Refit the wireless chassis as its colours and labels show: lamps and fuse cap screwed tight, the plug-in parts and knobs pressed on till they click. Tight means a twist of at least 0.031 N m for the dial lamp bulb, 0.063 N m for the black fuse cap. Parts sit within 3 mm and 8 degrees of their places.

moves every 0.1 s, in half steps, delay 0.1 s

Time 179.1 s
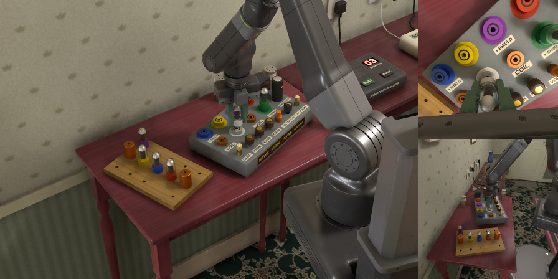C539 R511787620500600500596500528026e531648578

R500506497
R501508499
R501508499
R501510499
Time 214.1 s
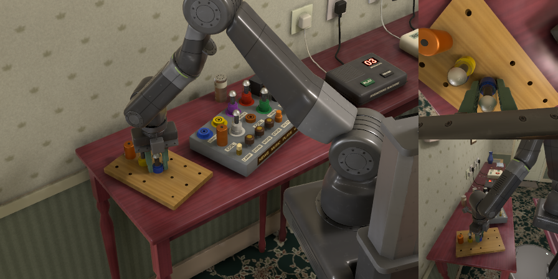C539 R459801591500600500597500524026e499665560

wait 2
R501486499
R506470503
R522454518
R542448534
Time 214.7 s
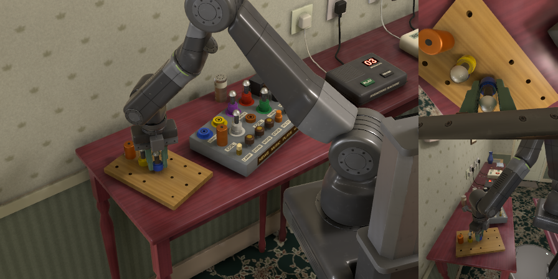C539 R459797592500600500597500524026e503661560

R561452549
R573460560
R578466566
R578472566500498500500
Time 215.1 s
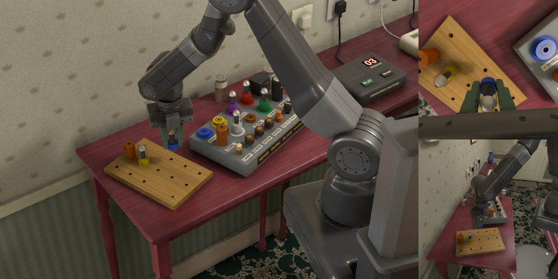C539 R473787604500600500597500524026e514653567

R575484560
R565496553
R544508535
R523516516
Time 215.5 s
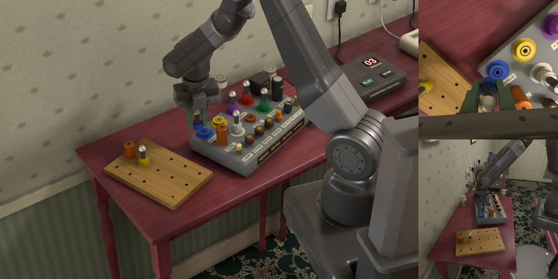C539 R488785616500600499597501525026e521652573

hold
R503502500
hold
hold
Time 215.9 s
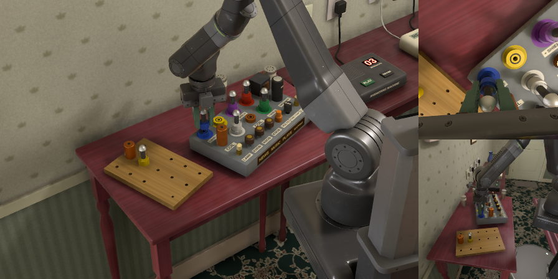C539 R489787618500600500597500525026e521653575

hold
R500500497
R500504497
R500506500
R501508499
R501510499
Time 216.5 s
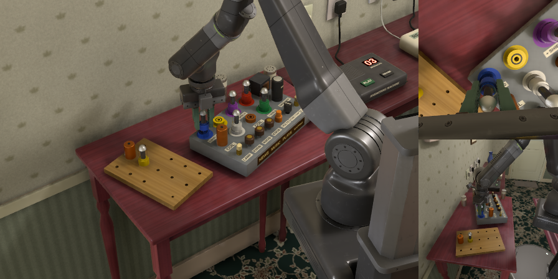C539 R489788618500600500597500525026e520653575

R503510500
R503510500
R501510499501498501500
R501512499
